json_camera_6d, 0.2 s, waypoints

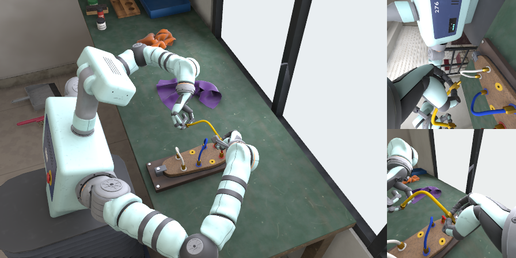R 88 41 1201, -55 17 82, 60 -60 53, 3, tips 15 27 91, 15 48 92, 6 37 53. L -19 -4 1246, 44 88 16, 68 -45 58, 2, tips 14 -28 90, 16 -47 92, 5 -38 53. Base. Camera 1084, 0 -67 -74
{"right": {"position": [0.088, 0.041, 1.201], "rotation": [-0.579, -0.783, -0.229, 0.601, -0.599, 0.530], "gripper": 0.003, "thumb": [0.015, 0.027, 0.091], "index": [0.015, 0.048, 0.092], "middle": [0.006, 0.037, 0.053]}, "left": {"position": [-0.019, -0.004, 1.246], "rotation": [-0.588, 0.148, 0.795, 0.678, -0.446, 0.584], "gripper": 0.002, "thumb": [0.014, -0.028, 0.090], "index": [0.016, -0.047, 0.092], "middle": [0.005, -0.038, 0.053]}, "base": [0.000, 0.000, 0.000]}

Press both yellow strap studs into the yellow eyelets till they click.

{"right": {"position": [0.080, 0.044, 1.211], "rotation": [-0.518, -0.830, -0.205, 0.681, -0.545, 0.489], "gripper": 0.000, "thumb": [0.016, 0.033, 0.088], "index": [0.016, 0.043, 0.089], "middle": [0.006, 0.038, 0.053]}, "left": {"position": [-0.013, 0.003, 1.248], "rotation": [-0.537, 0.160, 0.829, 0.709, -0.447, 0.545], "gripper": 0.000, "thumb": [0.016, -0.039, 0.085], "index": [0.017, -0.035, 0.085], "middle": [0.005, -0.038, 0.053]}, "base": [0.000, 0.000, 0.000]}
